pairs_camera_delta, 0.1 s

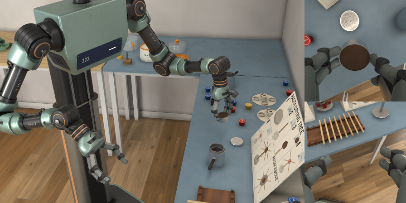R -122 220 1141, 69 73 -2, -51 46 -73, 83, tips 0 -51 145, 12 50 147, -12 50 147. L 313 57 1565, 15 87 46, -72 42 -56, 46, tips 0 32 145, 12 -31 146, -12 -31 147. Base. Camera 999, -4 -86 -51

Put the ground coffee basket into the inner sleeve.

R: position x=+0 y=+0 z=+0 rotation rx=-0.1 ry=+0.0 rz=+0.1 grip=+1 thumb thumb_x=+0 thumb_y=+0 thumb_z=+0 index index_x=+0 index_y=+0 index_z=+0 middle middle_x=+0 middle_y=+0 middle_z=+0 | L: position x=+0 y=+0 z=+0 rotation rx=-0.1 ry=+0.0 rz=+0.1 grip=-15 thumb thumb_x=+0 thumb_y=-11 thumb_z=-2 index index_x=+0 index_y=+8 index_z=-1 middle middle_x=+0 middle_y=+8 middle_z=-1 | base forward=+7 left=-25 turn_left=+0.0
